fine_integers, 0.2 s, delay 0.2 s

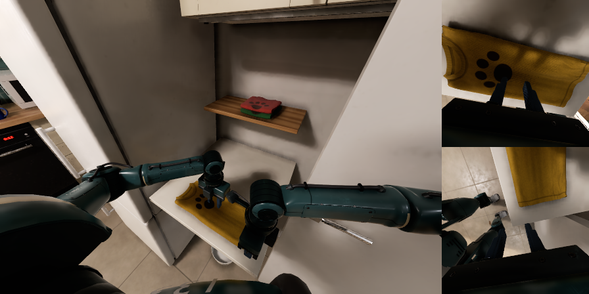R 306 19 983, 0 1 -100, 98 -18 0, 40. L 428 189 918, -1 0 -100, -19 -98 0, 34. Base. Head 22 36. Camera 110 33 1444, 75 30 -59, 38 -93 0
30572,1914,98270,-24118,-20014,-63,4046,42789,18863,91796,31246,-2971,-87,3411,0,0,0,3851,6282

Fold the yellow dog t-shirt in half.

30587,1887,98292,-24117,-20014,-68,4046,41955,20864,91847,31301,-2363,-68,3411,125,-508,-277,3853,6283
